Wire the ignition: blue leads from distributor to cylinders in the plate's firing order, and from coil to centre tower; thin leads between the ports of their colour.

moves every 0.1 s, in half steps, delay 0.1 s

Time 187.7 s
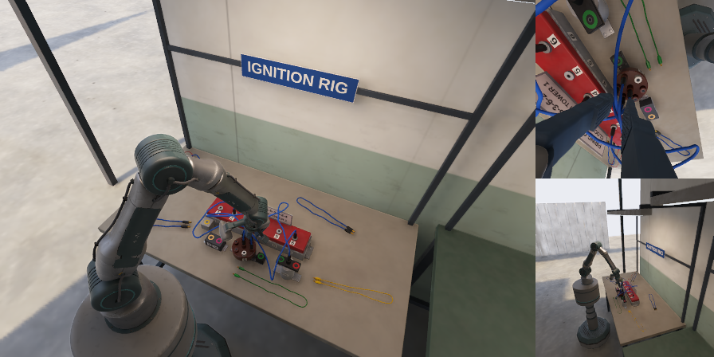C546 R485748413488595527407499464019e443611368

hold
R498492498e502496502
R498478498e502482502
R498460498e500466502
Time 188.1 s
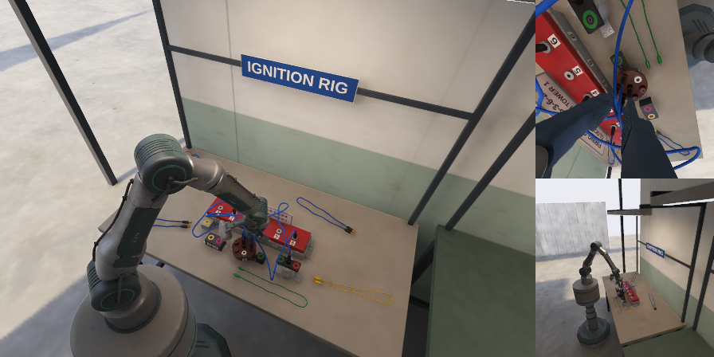C546 R485747413488595527407499464019e443610368

R498446498e498456498
R498444498e496454499
R498450498e500458500
R498458498e505460503
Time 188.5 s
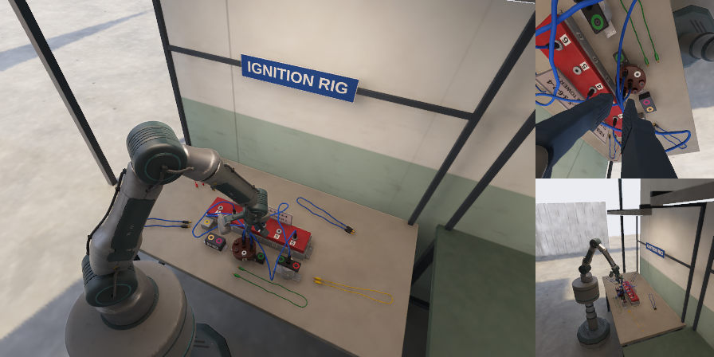C546 R485737414488595527407499464019e441602367

R498468498e511464506
Re511480506
R497494496
hold
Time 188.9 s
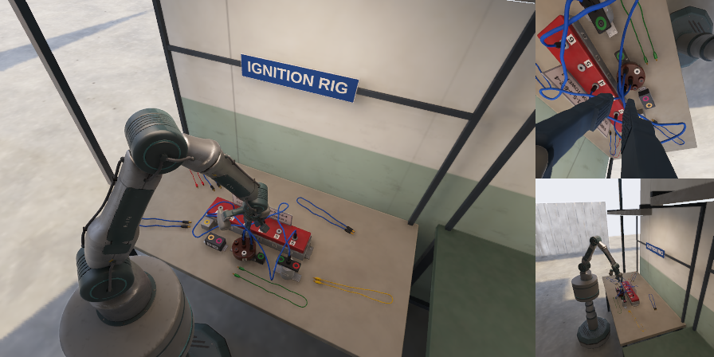C546 R485732414488595527407499463019e443594368

hold
R498496498
hold
B507503500
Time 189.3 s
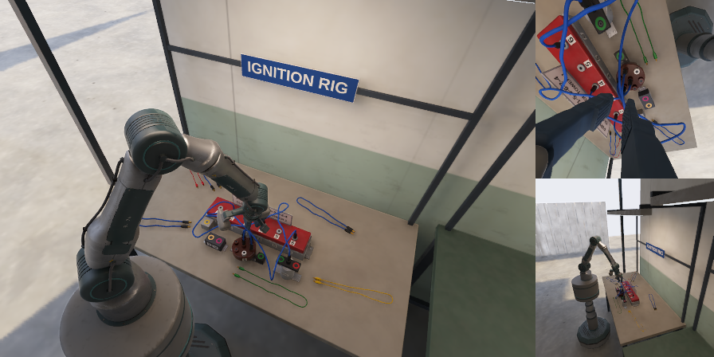C546 R485732413488595527407499464019e442595368

B519509500
B532516500
B543521500
B551525500
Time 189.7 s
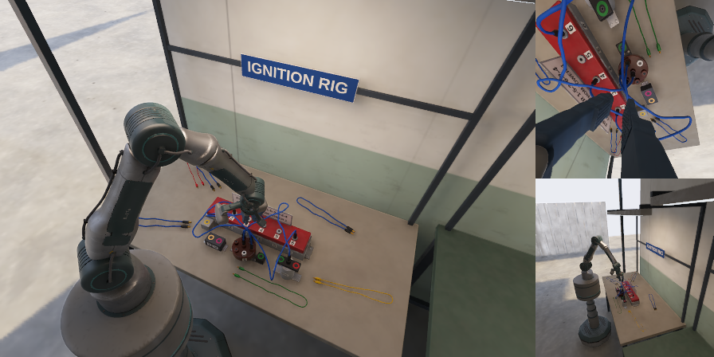C546 R482732422488595528407499464019e440594375

B556528500
B557528501
B554526501
B547523500
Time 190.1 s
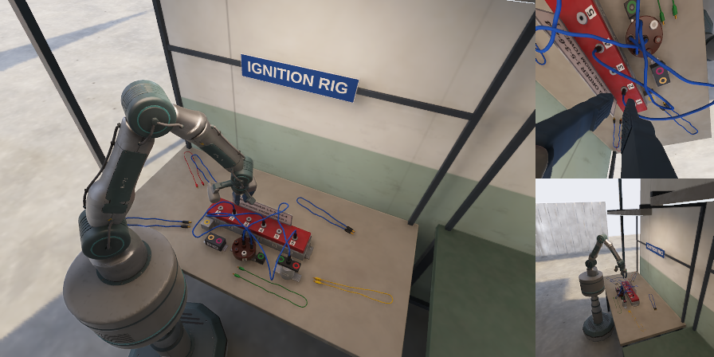C546 R472732447488595527407499463019e430595398

B538519500
B526513500
hold
hold
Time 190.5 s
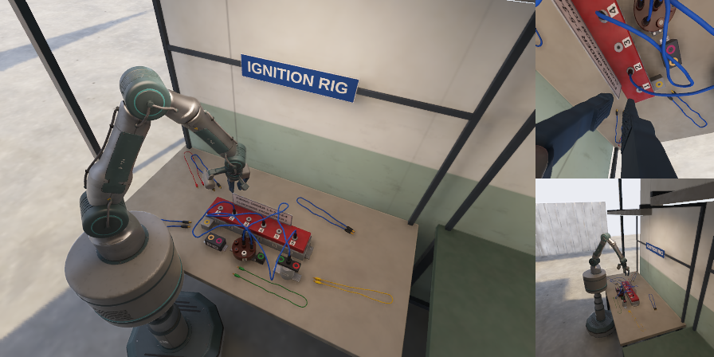C546 R466732461488596527407499463019e424594415

hold
hold
hold
hold
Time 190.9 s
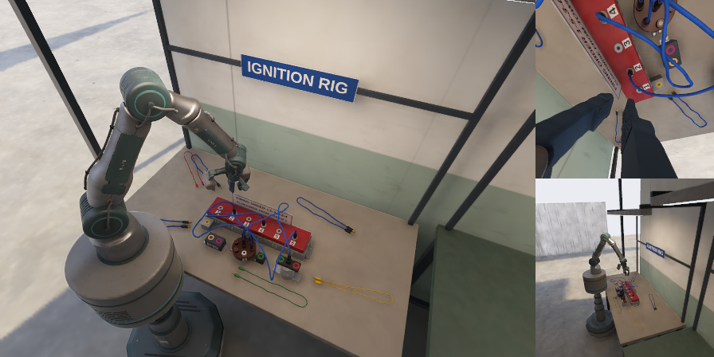C546 R466732460488595527407499463019e424595415

hold
hold
R497462496493496495503
R499424496484494489503
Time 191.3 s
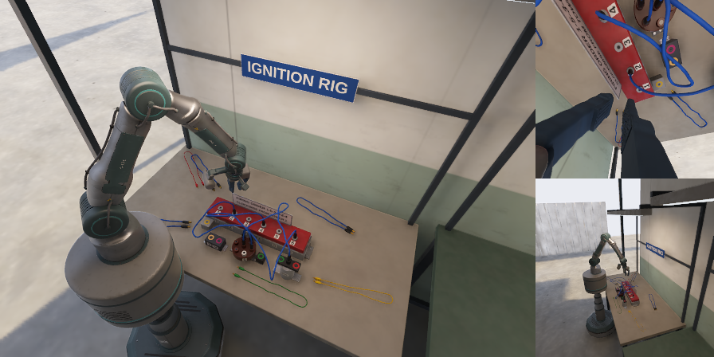C546 R466732461488596527407499463019e424595415

R497400496477492484503
R496406499474490482500
R491448516472488481500
R484498533472488479500
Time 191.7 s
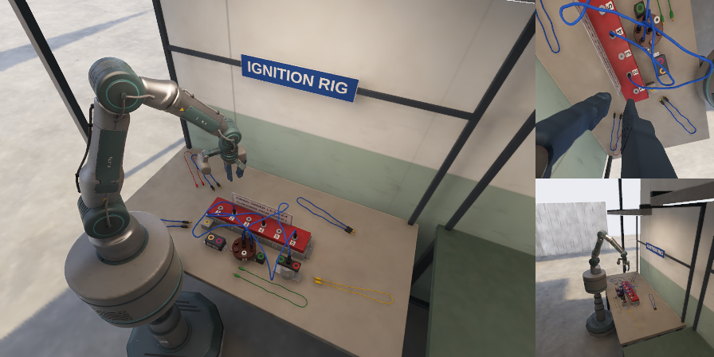C546 R466713461498599511410503457022e410587412

R476540549470488479500
R473558554470488479500
R469564556470488479500
R469564554472488479500
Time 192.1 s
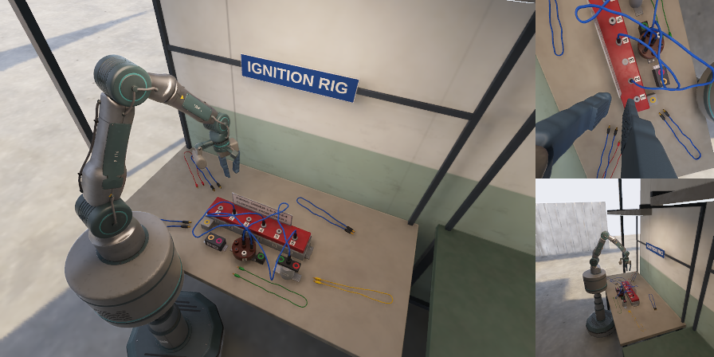C546 R462722471513599489414506449022e408591424

R469564554472488479500
R471564554472488481500
R471564556472488481500
R471562556472488479500
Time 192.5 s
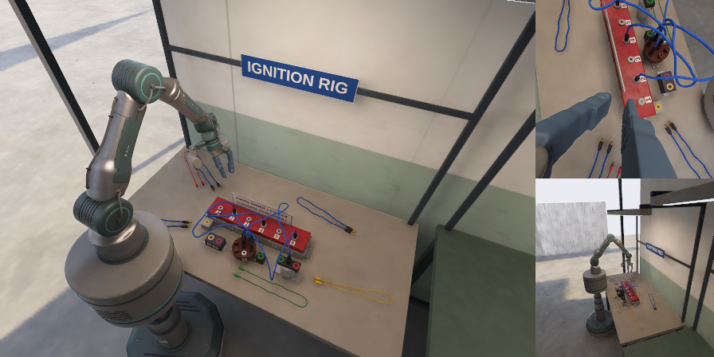C546 R456735483529591471420506440022e408602445

R469562556472486479500
R469560556472486479500
R471560556472488479500
R471562556472488479500
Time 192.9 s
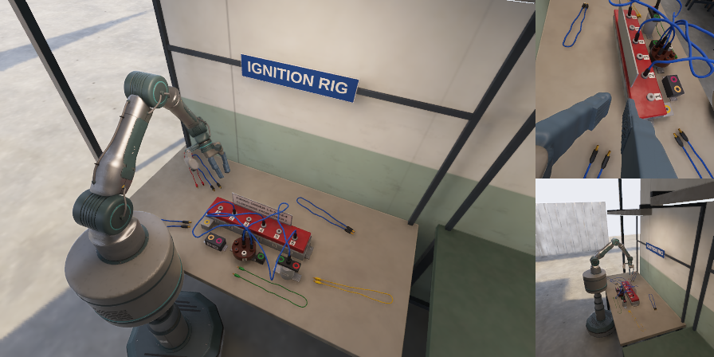C546 R450749495545578456427504432022e403620466

R471562556472488479500
R471560556472486479500
R472560558472486481500
R472560558472488481500
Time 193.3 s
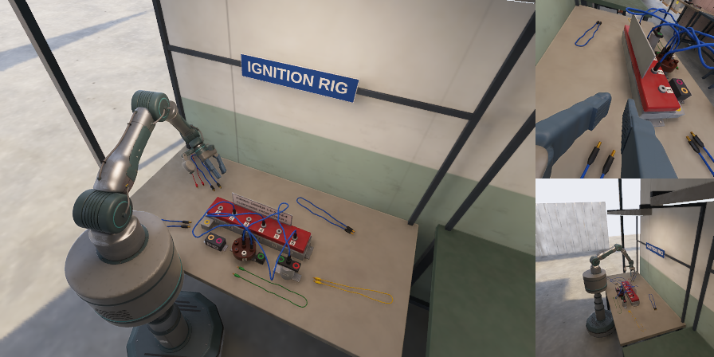C546 R444762508559560446433500426022e395645483

R475560555472488481500
R478558547476488482500
R484556533483490487500
R491548518490494492500
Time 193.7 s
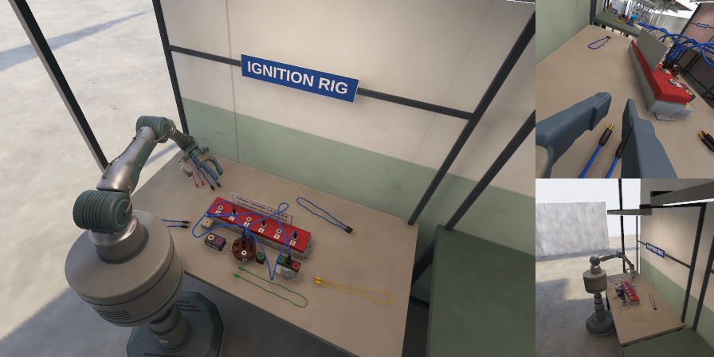C546 R439774519570541441438493422022e387677490

R497530507
hold
hold
hold
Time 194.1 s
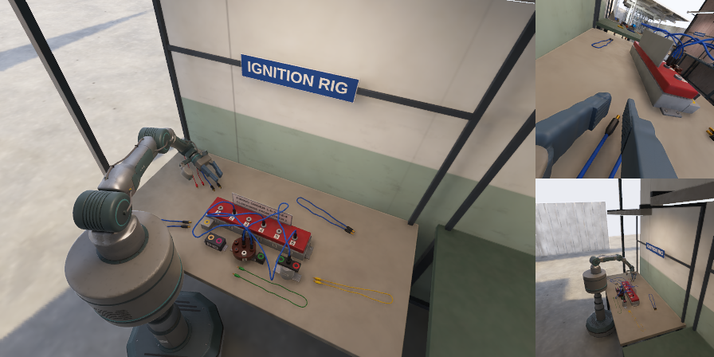C546 R438780521572537441439493421022e385691490

hold
R500498498500500500500
R497510496500506500500
R493532495498516500500
R493544493498518500500
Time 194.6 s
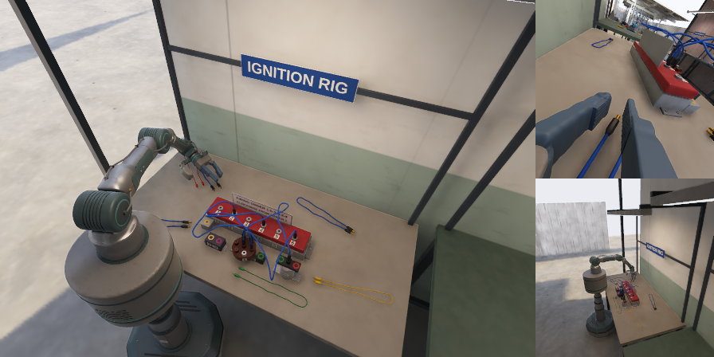C546 R438781521571537441438493422022e385692490

R497540492
R499526494500502500500
R499518494
R499510496
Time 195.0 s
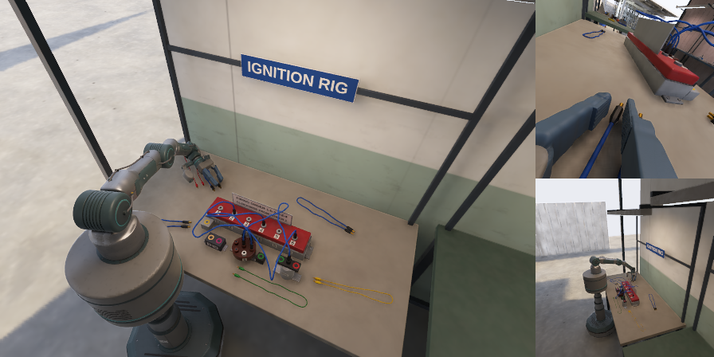C546 R437789521566537434432492427022e386710486

R499502496
R497502496500500502478
hold
hold
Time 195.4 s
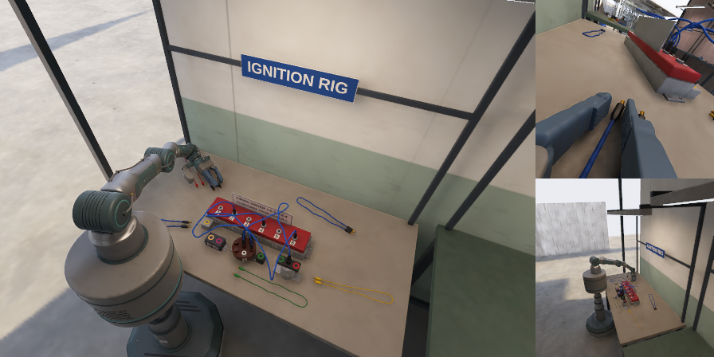C546 R437790521566537434432492427022e386713485

hold
hold
hold
hold
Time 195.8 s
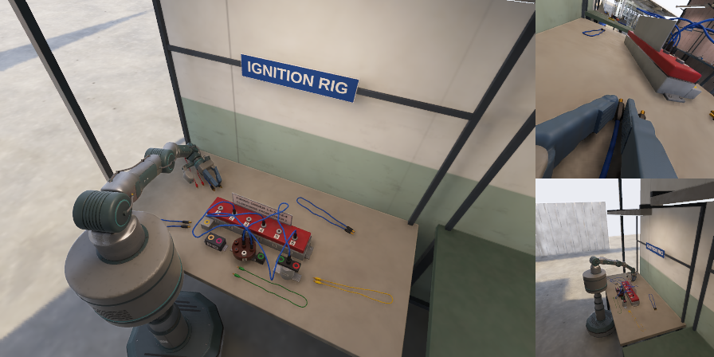C546 R438790521566537434432491427012e386714485

hold
R501476494
R503448493503502504500
R513418494504504509500
R522406488505506515500
